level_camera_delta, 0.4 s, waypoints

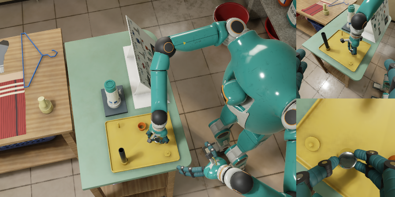R -6 1601 636, -4 100 -5, -85 -1 52, 24, tips 0 -20 145, 12 22 146, -12 22 147. L 134 1276 433, -57 59 57, 73 4 69, 126, tips 0 75 145, 12 -74 147, -12 -74 147. Base. Camera 1660, -3 88 48, 100 3 0

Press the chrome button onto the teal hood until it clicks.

R457431543500514500485t500510496i500491498m500490497 L500500500 B500500500
